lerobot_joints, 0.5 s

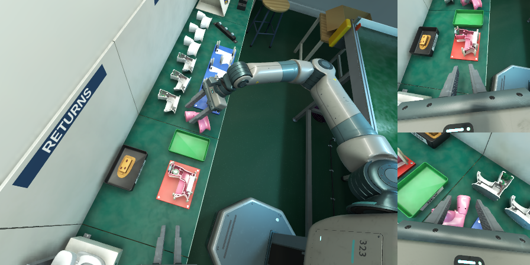R joints 70 69 -68 109 -97 59 3, 655 -352 37, 48 36 -80, 60 -80 0, 68. L joints 78 47 -65 126 -92 71 9, 541 79 120, 22 -57 -79, -93 -36 0, 28. Torso joints 554. Base. Camera 547 45 699, 6 -44 -90, -92 -37 13
{"right_j1.pos": 69.8, "right_j2.pos": 68.9, "right_j3.pos": -67.7, "right_j4.pos": 109.4, "right_j5.pos": -97.4, "right_j6.pos": 58.6, "right_j7.pos": 2.7, "right_grip.pos": 53, "left_j1.pos": 78.4, "left_j2.pos": 46.9, "left_j3.pos": -64.7, "left_j4.pos": 125.8, "left_j5.pos": -92.3, "left_j6.pos": 70.7, "left_j7.pos": 8.9, "left_grip.pos": 22, "t1.pos": 553.9, "forward.pos": 0.0, "left.pos": 0.0, "turn_left.pos": 0.0}

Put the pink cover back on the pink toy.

{"right_j1.pos": 68.4, "right_j2.pos": 68.2, "right_j3.pos": -68.2, "right_j4.pos": 108.8, "right_j5.pos": -98.8, "right_j6.pos": 57.0, "right_j7.pos": 2.8, "right_grip.pos": 53, "left_j1.pos": 78.4, "left_j2.pos": 46.8, "left_j3.pos": -64.7, "left_j4.pos": 125.8, "left_j5.pos": -92.4, "left_j6.pos": 70.7, "left_j7.pos": 8.9, "left_grip.pos": 22, "t1.pos": 553.9, "forward.pos": -0.1, "left.pos": -0.1, "turn_left.pos": 0.0}
